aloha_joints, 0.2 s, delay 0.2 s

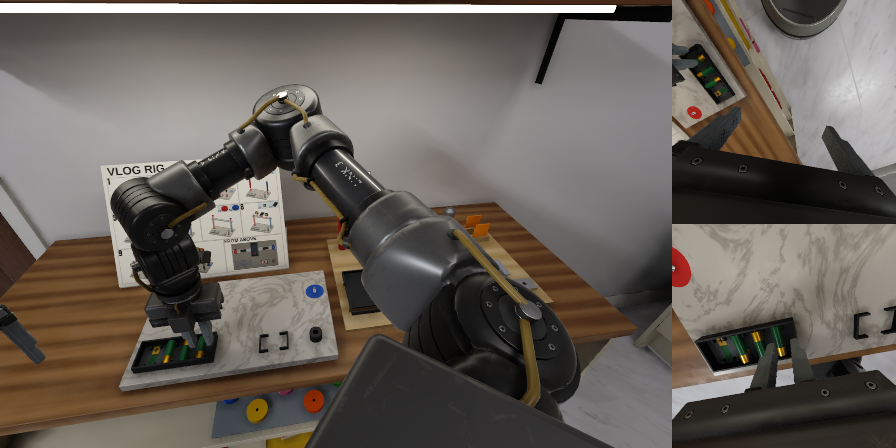R joints 106 33 -116 110 -69 7 35, 496 -240 60, -1 1 -100, -76 -65 0, 19. L joints 117 -4 -101 76 -84 29 169, 528 -6 225, 0 0 -100, 0 100 0, 110. Torso joints 618. Base. Head -59 35. Camera 96 -75 571, 42 -70 -57, -86 -52 0
[2.039, -0.066, -1.768, 1.332, -1.466, 0.508, 2.948, 1.00, 1.849, 0.575, -2.019, 1.920, -1.205, 0.131, 0.602, 0.17, 0.618, 0.000, 0.000, 0.000, -1.028, 0.612]

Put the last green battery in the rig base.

[2.040, -0.066, -1.769, 1.331, -1.466, 0.508, 2.947, 1.00, 2.011, 0.722, -1.989, 2.084, -1.257, 0.293, 0.524, 0.54, 0.618, 0.000, 0.000, 0.000, -1.028, 0.612]
